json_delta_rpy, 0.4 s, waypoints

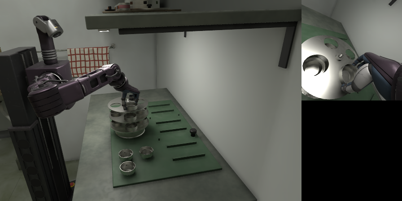R 432 -152 1034, 0 0 -100, 72 69 0, 36, tips 13 6 105, 13 72 105, 6 37 53, -8 34 48, -18 34 43. Base. Camera 499 -1017 1424, 3 92 -39, 100 -4 -3

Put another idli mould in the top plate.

{"arm": {"position": {"x": 11.7, "y": -25.0, "z": 14.8}, "rotation": {"roll": -0.4, "pitch": 0.3, "yaw": 0.0}, "grip": 0.65, "thumb": {"thumb_x": 0.0, "thumb_y": -10.9, "thumb_z": 0.0}, "index": {"index_x": 0.0, "index_y": 12.1, "index_z": 0.0}, "middle": {"middle_x": 0.0, "middle_y": -1.2, "middle_z": 6.3}, "ring": {"ring_x": 0.0, "ring_y": 0.0, "ring_z": 4.3}, "little": {"little_x": 0.0, "little_y": -1.0, "little_z": 3.0}}, "base": {"forward": -0.1, "left": -0.1, "turn_left": 0.0}}
